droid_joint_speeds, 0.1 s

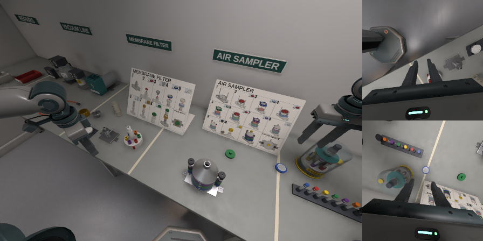R joints 88 74 -87 112 -90 91 48, 509 -463 210, 0 0 -100, 18 98 0, 58. L joints 113 77 -121 134 87 -80 -164, 405 398 178, 0 0 -100, 64 77 0, 31. Torso joints 751. Base. Camera 134 9 676, 68 7 -73, 11 -99 0

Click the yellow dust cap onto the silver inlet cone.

[0.00, 0.12, 0.09, -0.55, -0.02, 0.11, -1.34, 0.55, 0.00, 0.00, 0.00, 0.00, 0.00, 0.00, 0.00, 0.75, 0.000, 0.000, 0.000, 0.00]
